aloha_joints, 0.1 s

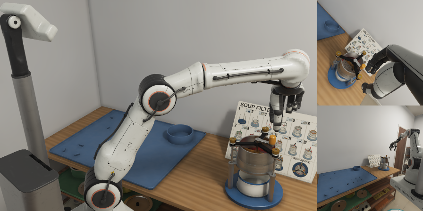R joints 37 25 63 6 93 -97, 640 -276 420, -1 0 -100, 87 49 -1, 41, tips 21 35 176, 34 97 178, 9 98 178, -14 57 94, -31 55 84. Torso joints 519. Base. Camera -442 -795 1036, 63 65 -42, 71 -71 -4
[0.648, 0.440, 1.102, 0.113, 1.617, -1.699, 0.30, 0.021, 0.035, 0.176, 0.034, 0.097, 0.178, 0.009, 0.098, 0.178, -0.014, 0.057, 0.094, -0.031, 0.055, 0.084, 0.519, 0.000, 0.000, 0.000]

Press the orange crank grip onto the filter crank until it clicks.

done
